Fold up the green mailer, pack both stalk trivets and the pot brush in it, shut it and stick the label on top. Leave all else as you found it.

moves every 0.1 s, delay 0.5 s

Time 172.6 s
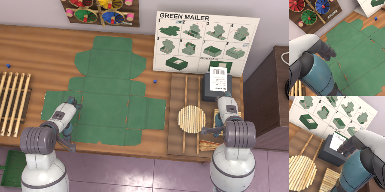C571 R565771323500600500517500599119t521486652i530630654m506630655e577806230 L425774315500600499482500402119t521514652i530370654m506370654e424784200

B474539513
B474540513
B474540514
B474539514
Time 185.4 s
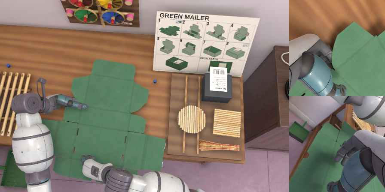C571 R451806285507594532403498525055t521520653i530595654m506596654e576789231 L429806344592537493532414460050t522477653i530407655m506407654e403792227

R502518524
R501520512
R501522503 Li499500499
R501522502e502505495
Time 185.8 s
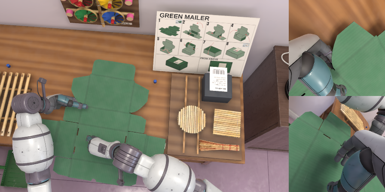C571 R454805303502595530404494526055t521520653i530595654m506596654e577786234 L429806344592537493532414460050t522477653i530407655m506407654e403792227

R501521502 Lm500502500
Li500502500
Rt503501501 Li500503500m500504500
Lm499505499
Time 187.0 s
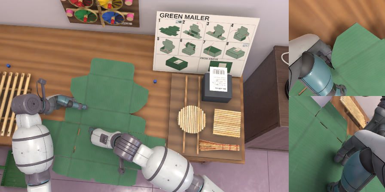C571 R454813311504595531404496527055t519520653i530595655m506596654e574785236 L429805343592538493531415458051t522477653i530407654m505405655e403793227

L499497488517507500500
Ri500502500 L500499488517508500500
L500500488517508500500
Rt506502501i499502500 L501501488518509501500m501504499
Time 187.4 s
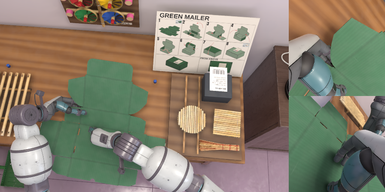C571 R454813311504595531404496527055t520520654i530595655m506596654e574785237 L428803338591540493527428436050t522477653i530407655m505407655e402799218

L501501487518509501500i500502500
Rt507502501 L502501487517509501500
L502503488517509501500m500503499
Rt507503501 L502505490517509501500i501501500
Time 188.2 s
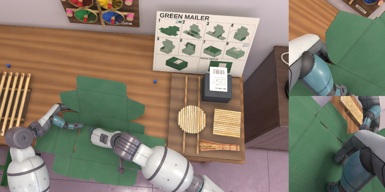C571 R454813311505595531404496526056t520520653i529596655m506596654e574785237 L427801327589545496511469406049t522477653i529408655m507408654e401809200

Ri501500499 L501511494517509501500i499500500
L501510496517510501500m500499500
Rt508502501i501499500 L501510499517510501500
L501511502517510501500i500501500m500498500
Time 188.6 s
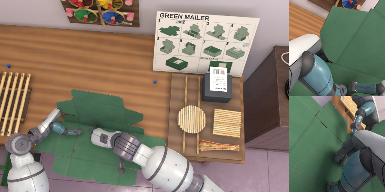C571 R454813311505595531404496526055t521521653i529597655m506596654e574784237 L427803323588548497500494400049t522477653i530408655m506409654e402812195

Ri500499501 L501512503517510501500
L501512504517510501500
L501512504516509501500
Ri499500500 L501514504514508501500
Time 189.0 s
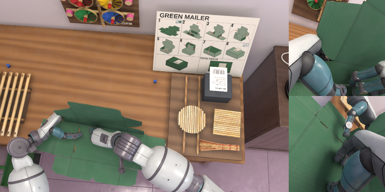C571 R454813311505595531404496526055t521520653i530596654m506596654e574784237 L427806320587550498487518402049t522477653i530406655m505409654e403813192

Rt508503501 L500517503509505501500
L500519503504503501500
L500523502
L502526502t493505501i501502500
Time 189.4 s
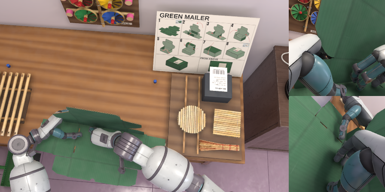C571 R454813311504595531404496526055t521520653i530596655m506596654e574784237 L427809321586551499475541412050t522477653i530407655m505407654e404812196

L503523502t488509501
L504520502500499500500t486513502
Rt509501501 Lt484516502
Ri501500500 Lt482518502i499504500
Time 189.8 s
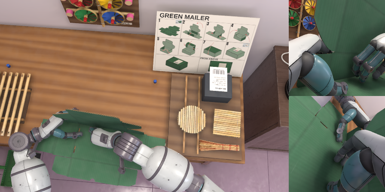C571 R454813311505595531404496526054t521521653i529596655m506596654e574784237 L426813321586552498468550419045t529472652i530406655m505407654e405811199

L505519503t480520501i499505499
Rt509500500 L506519506t478522501
L506519508t476524501
Rt510500500 Lt474524500
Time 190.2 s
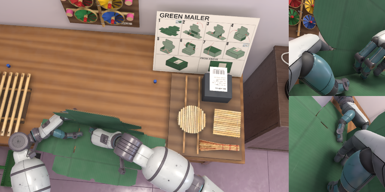C571 R454813311504595531404496526054t520522653i529596655m506596654e574784237 L425815321585553499468550419041t534467652i531405655m505407654e404810199

Rt510500501 L505520505t470524500
Lt467524499
Lt465525498
Rt510499501i500499500 Lt463525497
R501517502t511497501i500501500m500502500 Lt461525496i500501500
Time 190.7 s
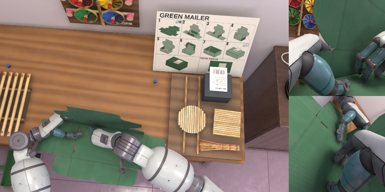C571 R454813311504595532404496526054t520521653i530596655m506596654e574785237 L425815322585553498468549419043t535470652i530408654m505407654e404810200

R502506497499501503500t511493501i500505500m500505500 Lt459526495
R505495491498502505500t511487500i500510499m500508500 Lt458527495i500500501
R517488484495507509500t510486500 Lt468519498
R531485480493512512500t499492500i500504500 Lt482508500i500499500
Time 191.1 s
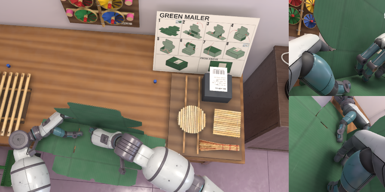C571 R454813311504595532404496526054t520521653i530596655m506596654e574785236 L426815323585552497468548418044t535473653i530409654m505407654e404810201

R541488477491515514500t492500500 Lt485504501
R546491477490516515500t491503500 Lt486505500i500504499
R547493477489517516500i500499500 Lt486501500i500508499m501502500
R545494479488518516500 Lt485498500i500510499m501503500
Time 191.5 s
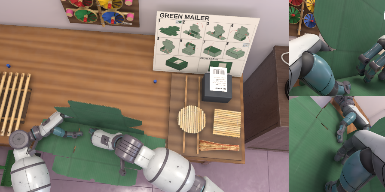C571 R455812309503595530404494527064t529516654i530601655m506600654e576786235 L426814323586551497469548418046t534474653i530408654m505407654e404810201

R540497486488518517500 Lt485500501
R535501493487519517500 Lt485504501i499504500m499500500
R532504497487519517500 Lt485508501i499501500m500499500
R531504499487520517500 Lt485509501i499500500m500498500
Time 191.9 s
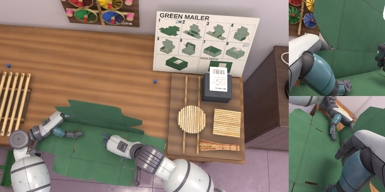C571 R470805299489597520413481546074t524510654i530605655m506604654e592792221 L425815323585552497468548418045t538472652i530406654m505407654e404810201

R531504499488520517500 Lt485510502i500499500
R531504499488520517500 Lt485511502
R529504501488519517500 Lm500499500
R525504506488519517500 Lt484512502
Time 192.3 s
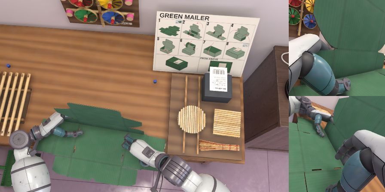C571 R486802292469595509435472570072t522512653i530604654m506604654e605797202 L425815323585553499468549419037t537468651i530412654m506410654e404810201

R517502521488519516500 Li500501500
R508501537489518515500
R498500547490516514500
R491502546491514512500 Lt484513502
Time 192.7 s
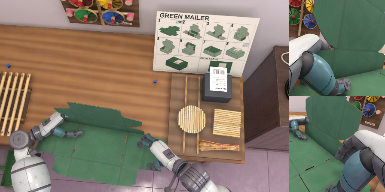C571 R499802290448585505465474590072t522512653i530604654m506604654e609802184 L425816323585553499468549419040t537469651i530409654m506408654e404810201

R479504534494510508500
R468509519497506504500 Li500500501
R464511505498504501500
R467510494498504501500 Li500501500
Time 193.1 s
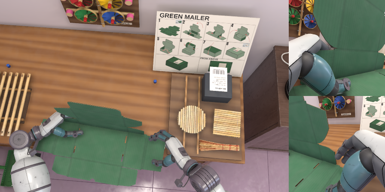C571 R506801298430571507495485599072t522512653i530604654m506604654e603808177 L425815323585553499468549419040t537469651i530409654m506407654e404810201

R475506484495507503500
R483503478491511505500
R486500479489513506500e470513478
R485499483488514507500e483507488
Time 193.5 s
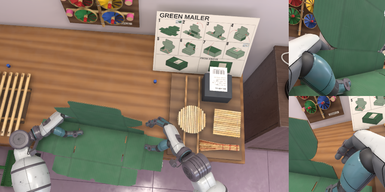C571 R498802311423562511511495599072t522512653i530604654m506604654e587814183 L425815324585553499468549419041t537469651i530408654m506407654e404810201

R483499488488514507500e493502498
R481498491488514507500i500497500e496499506 Lt484513502
R479498495487514507500e495498514
R478497498487514506500i499496501e494496521
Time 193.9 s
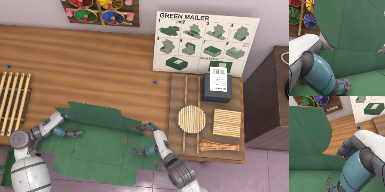C571 R488804305421560515521503598073t522512653i530605654m506604654e574820177 L425816324585553499468549419041t537469651i530408654m506407654e404810201

R476498502486513505500e492494528
R475497506486513505500i499496500e491492534
R474498511487513506500e489490538
R473498517488513507500e489488540
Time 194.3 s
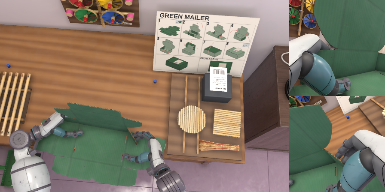C571 R482802299419554522539522590073t522512653i530606654m506604654e568822175 L425816323585553499468549419041t537469651i530408654m506407654e404810201

R474499525490512507500i501498500e490485542
R478500528492510506500i501499500e493484541
R487501521496506503500i501500500e497489526
Ri501501500e500495511
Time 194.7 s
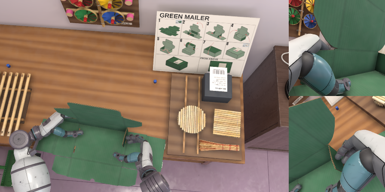C571 R473800298419552529553541574072t522512653i529604655m506604654e565820184 L425816323585553499468549419041t537469651i530408654m506407654e404810201

R499502503500500500500i501502500
R500502502i501503500
R502502501500499500500
R512503490502495497500i501504500
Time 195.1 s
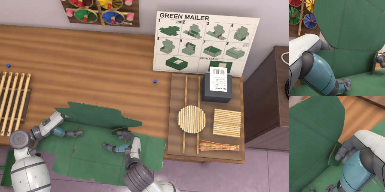C571 R462798306420548536560556557071t522512653i529601655m506604654e560814201 L425816324585553499468549419041t537469651i530408654m506407654e404810201

R523504478506491495500
R529504472510488494500i500503500e553499475
R526503471513487495500e556497471
R516501465517489497500i499499500e549500460
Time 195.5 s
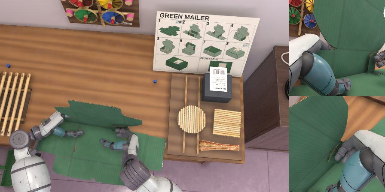C571 R461798308421548537561557555071t522512653i530601654m506604654e560813203 L425816324585553499468549419041t538469651i530408654m506407654e404810201

R504500457521492498500e535506449
R488504454522495499500e514512444
R475509456520498499500e494516443
R466514459519500500500e479518443
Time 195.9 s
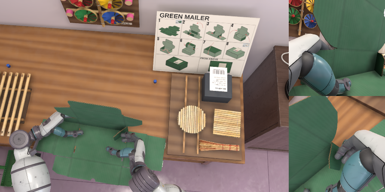C571 R469799300420550533557549566072t522512653i531605654m506604654e573813197 L425816324585553499468549419041t538469651i530408654m506407654e404810201

R463516461518501499500e472517441
R462518461518501499500e468515440
R462517461518501499500e466511439
R462518460518501499500e465508440
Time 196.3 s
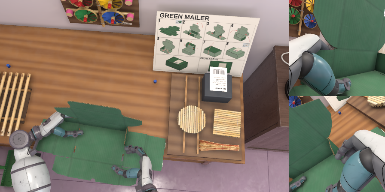C571 R472798283418544536550525583072t522512653i530604654m506604654e588815179 L425816324585553499468549419041t538469651i530408654m506407654e404810201

R462517461518501499500e465504443
R462519463517501499500e467501452
R463521467515501499500e474499468
R468527480511500500500
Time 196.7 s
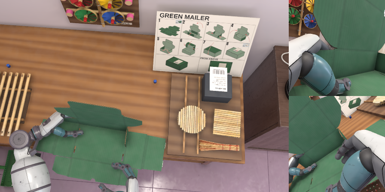C571 R459803266419535547551502586072t522512653i530604654m506604654e578822156 L425816324585553499468549419041t538469651i530408654m506407654e404810201

R473532494506500501500
R478537505
R481537511
R486531518
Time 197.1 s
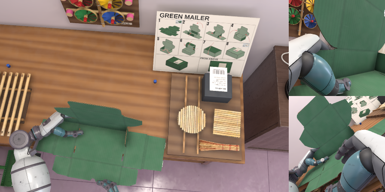C571 R444809250421523556552479583072t522512653i530604654m506604654e565824133 L425816324585553499468549419041t538469651i530408654m506407654e404810201

R491520524
R497504527499499498500
R501489527498500496500
R501474523496500495500
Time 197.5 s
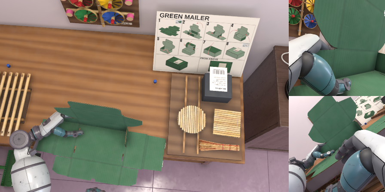C571 R432821244421517559553470579072t522512653i530604654m506604654e558824132 L425816324585553499468549419041t538469651i530408654m506407654e404810201

R499465518494500494500e484501495
R498462518492499492500e486501504
R498463522491499491500i501502500e489502519
R499466527491499491500e492502534
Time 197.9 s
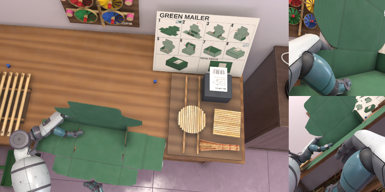C571 R428829252421517559552470580072t522512653i530604654m506604654e554826140 L425816324585553499468549419041t538469651i530408654m506407654e404810201

R500472532491499492500i502502500e494501545
R500479537490499492500i500501500e493499550
R500487540490499493500m501503500e491497551
R501498542489499494500i499500500e491495548
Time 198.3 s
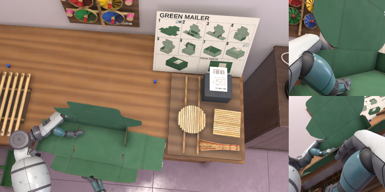C571 R428816260423528557550471582071t522512653i529603655m506604654e548826140 L425816323585553499468549419040t538468651i530408654m506407654e404810201

R502506541490500495500m501505501e492495542
R502506528493500497500m501506501
R501506513497500498500
hold
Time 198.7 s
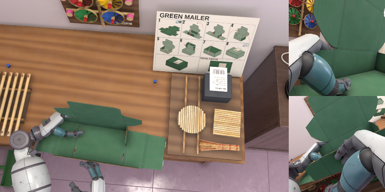C571 R428804271426543552547477586071t522512653i530605655m505601654e544826155 L426816324585553499469549419041t538468651i530408654m506407654e404810201

Rm499508501
R502504502500500500500m498509501
R512501489503500501500
R523499475506499502500m498509501e531504471
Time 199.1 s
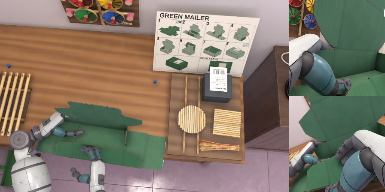C571 R429804285429553545545485588071t522512653i529605654m507601654e540825171 L426816324585553499469549419041t538468651i530408654m506407654e404810201

R531501467507498503500e542504463
R534504468507498503500e546501462
R537510473506497501500m499501500e551498467
R540513479505496499500m500499500e556493475
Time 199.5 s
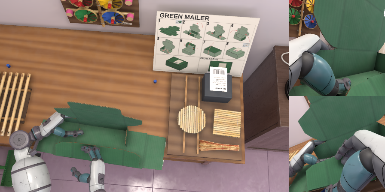C571 R429804284429554545545485588071t522512653i529605654m507602654e540825171 L426816324585553499469549419040t538468651i530408654m506407654e404810201

R543515483503495498500m500498500e560489481
R544515484503494498500m500498500e561485483
R543513487503494497500m500498500e560482487
R541513490502494497500m500498499e557480491
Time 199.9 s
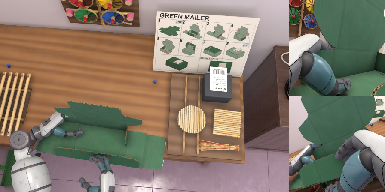C571 R440803272426548548543478587075t522512653i529605655m505609655e555826158 L426816324585553499469549419041t538468651i530408654m506407654e404810201

R539509497502494497500m501498499e553478498
R538509501502494497500e551476502
R536506505501494497500
R534505509500494498500m500499500
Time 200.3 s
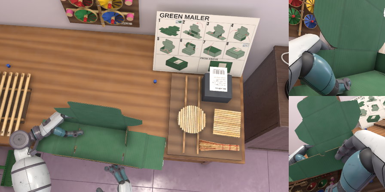C571 R460808263424546546536471589074t522512653i529605655m505607655e585820148 L426816324585553499469549419041t538468651i530408654m506407654e404810201

R524500519498495499500
R513495529495496501500e527480541
R501492535490497503500
R493491535485498504500
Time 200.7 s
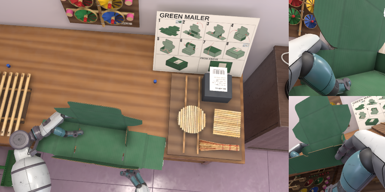C571 R474811260423548541528467590073t522512653i529605655m506605654e601813148 L426816324585553499469549419041t538468651i530408654m506407654e404810201

R485489531482499504500
R480488526481500504500i501502500m500501500
R474488520480500504500e486493552
R470489514480501504500e479498547
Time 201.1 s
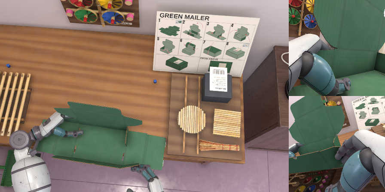C571 R484811266420550535521469593072t522512653i529605655m506603654e616804157 L426816324585553499469549419040t538468651i530408654m506407654e404810201

R466491508481502503500e471504540
R464496500481503502500i500501500e464509532
R464498493482503501500e463511524
R468500489484503501500e466511517
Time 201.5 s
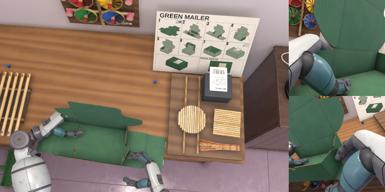C571 R479806278417551522521492598071t522512653i529603654m506604654e616799181 L426816324585553499469549419041t538468651i530408654m506407654e404810201

R480502492490502500500
R492502498i500499500
hold
Rm500499501
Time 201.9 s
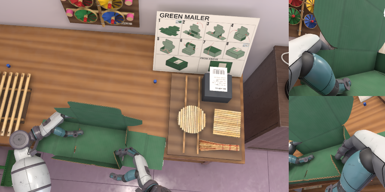C571 R466802280414551510523521595072t522512653i530605654m506604654e605800197 L426816324585553499468549419041t538468651i530408654m506407654e404810201

hold
Rm500498500
R499502503
R499503504
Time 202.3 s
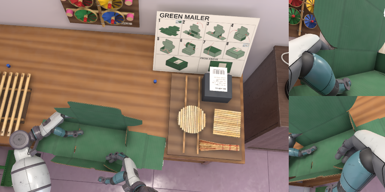C571 R457802276414551505526535590073t522512653i530605654m506605654e595803201 L426816324585553499468549419041t538468651i530408654m506407654e404810201

hold
hold
hold
R514502508507499499500
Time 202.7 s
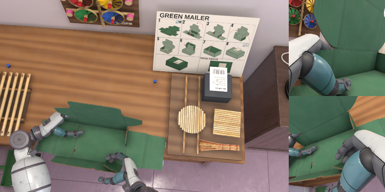C571 R457802276414551505526535590072t522512653i530604654m506605655e595803201 L426816324585553499469549419041t538468651i530408654m506407654e404810201

R529503514514497498500
R539505513518497498500m499500500e541487477
R539505507517499499500m500501500e538489470
R538503496513506500500e526501457
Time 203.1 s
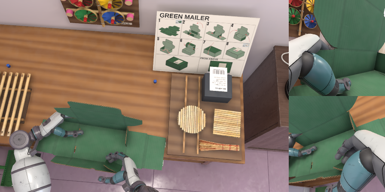C571 R457802276414551505526535590072t522512653i530604654m506604654e595803202 L426816324585553499469549419041t538468651i530408654m506407654e404810201

R536500486508514501500e513512447
R529504475504520503500e500519444 L505517499
R520508468503524504500e486525439
R511516463504524504500e471531430
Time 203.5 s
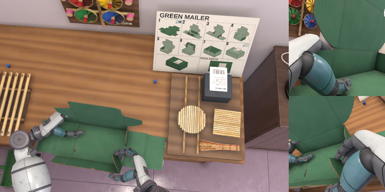C571 R469803280415552512523516596072t522512653i530604654m505603654e605800196 L426816324585553499469549419041t538468651i530408654m506407654e404810201

R504522461505523504500e460532423
R501530468504518503500e459526425
R499536479502512502500
R499540491501506501500
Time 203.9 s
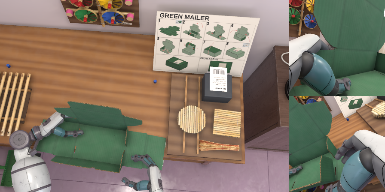C571 R483803274419548534542506591072t522512653i530604654m506604654e613802177 L426816324585553499469549419041t538468651i530408654m506407654e404810201

R500541499e492502481
R500536506e496501494
R500529512e496501503
R500517521e496503512
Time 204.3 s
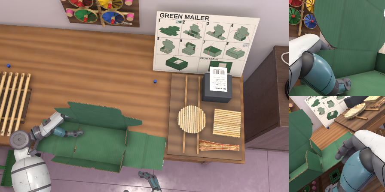C571 R486812260430541558565503576072t522512653i530604654m506604654e601813148 L426816324585553499469549419041t538468651i530408654m506407654e404810201

R500508527e496504520
R500501530e496503523
R500496528e496502522
R500488521500500499500e499501519
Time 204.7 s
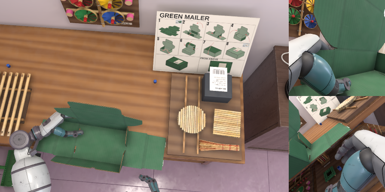C571 R486827260432540561568503574072t522512653i530604654m506604654e596815138 L426816324585553499468549419041t538468651i530408654m506407654e404810201

R499479513501500498500e502500516
R498471508502498496500e503499516
R496468506503497495500e504498516
R492470506506496491500e503498519
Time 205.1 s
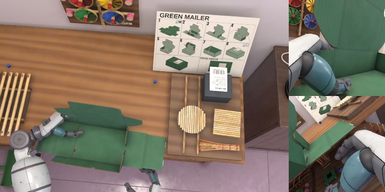C571 R486829270432540561568503574072t522512653i530604654m506604654e594816145 L426816324585553499468549419041t538469651i530408654m506407654e404810201

R487474507508495487500i500501500e500499522
R486482505509497485500e495501517 L505517499501501499500
R487487502511499485500e491503510
R488491501512501486500e488505505
